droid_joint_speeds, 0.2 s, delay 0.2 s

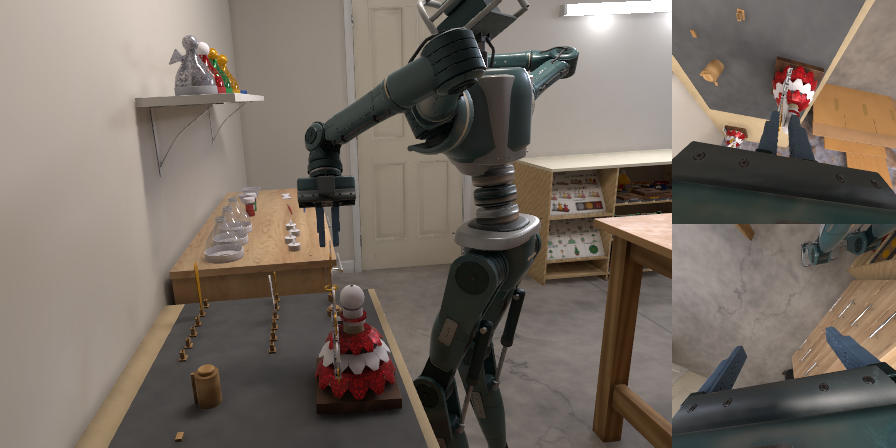R joints 42 119 -24 130 -60 91 -156, 248 -397 1186, 0 0 -100, 0 100 0, 110. L joints 62 134 -86 135 -110 87 -41, 76 560 1046, -34 38 -86, -74 -67 -1, 14. Torso joints 482. Base. Camera -484 1193 1306, 63 -73 -26, -77 -64 -5

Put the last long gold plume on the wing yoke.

[0.05, 0.02, -0.09, 0.01, -0.02, -0.03, -0.03, 0.00, 0.12, -0.64, 0.22, -0.57, 0.25, 0.13, 0.03, 0.82, 0.009, 0.000, 0.000, 0.00]
